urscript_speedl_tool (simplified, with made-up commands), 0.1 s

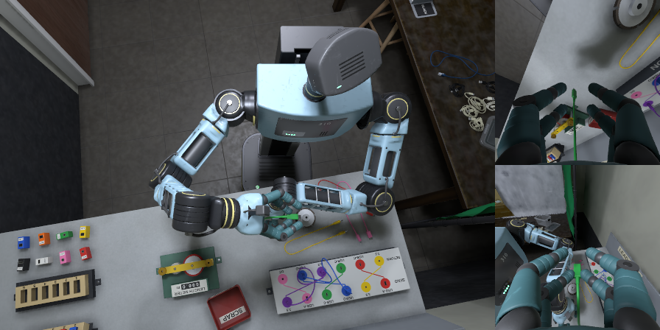R 98 650 51, 91 42 0, 0 0 -100, 24, tips 19 -20 131, 19 20 131, -19 12 131, -19 -12 131. L 69 1038 90, -18 97 -19, 71 -1 -71, 29, tips 19 23 131, 19 -23 131, -19 -23 131, -19 22 131. Base. Camera 1209, 0 97 25, 100 0 0

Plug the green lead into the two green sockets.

right: speedl(in_tool([0.000, 0.000, 0.000, 0.00, 0.00, 0.00]), a=5)
right: rq_move(200)
right: set_thumb([0.000, 0.000, 0.000])
right: set_index([0.000, 0.000, 0.000])
right: set_middle([0.000, 0.000, 0.000])
right: set_ring([0.000, 0.000, 0.000])
left: speedl(in_tool([0.000, 0.000, 0.000, 0.00, 0.00, 0.00]), a=5)
left: rq_move(187)
left: set_thumb([0.000, 0.000, 0.000])
left: set_index([0.000, 0.000, 0.000])
left: set_middle([0.000, 0.000, 0.000])
left: set_ring([0.000, 0.000, 0.000])
set_base([0.000, 0.000, 0.00])
